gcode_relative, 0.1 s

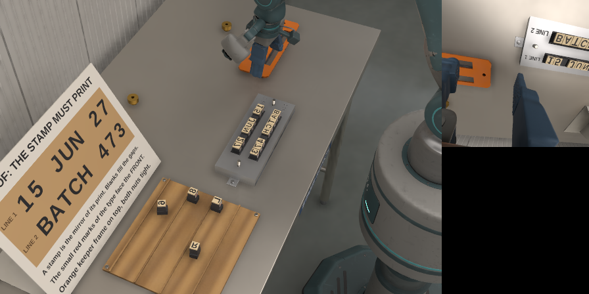R 463 -249 93, 10 0 -100, 44 90 4, 90. Base. Camera 446 913 1129, 6 -65 -76, -100 -10 0

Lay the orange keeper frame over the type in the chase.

G91 G1 X2.1 Y-24.0 Z-0.1 A1.4 B-0.9 C-11.4 S90.0
